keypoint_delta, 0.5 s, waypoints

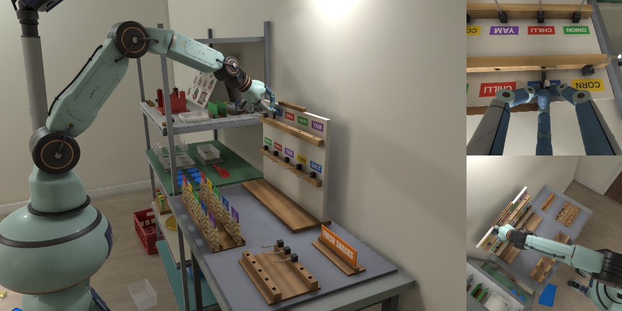R 144 261 1348, 69 64 34, -5 -43 90, 11, tips 0 -15 146, 13 9 147, 8 -5 130. Base. Camera 636, -1 31 95, 100 4 0

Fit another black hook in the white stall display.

R507507502499495511500504491t500506498i494493497m500500500 B500500500
